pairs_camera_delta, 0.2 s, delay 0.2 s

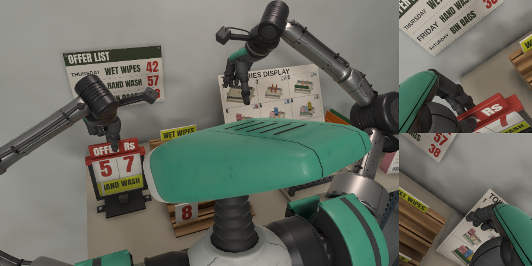R 99 -111 747, -1 85 53, -32 -50 80, 96, tips 15 -12 123, 21 106 124, 4 106 125, -13 107 122, -28 104 102. L -214 28 704, -2 80 60, 37 56 -74, 3, tips 15 -38 124, 24 -55 126, 6 -57 125, -10 -43 56, -22 -42 51. Base. Camera 598, 1 -85 -53

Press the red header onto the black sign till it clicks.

R: position x=+0 y=+0 z=-1 rotation rx=+0.1 ry=+0.0 rz=+0.0 | L: position x=+0 y=-4 z=-2 rotation rx=+0.3 ry=+0.0 rz=+0.0 grip=-1 thumb thumb_x=+0 thumb_y=+1 thumb_z=+0 index index_x=+0 index_y=+0 index_z=+0 middle middle_x=+0 middle_y=+0 middle_z=+0 ring ring_x=+0 ring_y=+0 ring_z=+0 little little_x=+1 little_y=+1 little_z=+1 | base forward=+0 left=+0 turn_left=+0.0
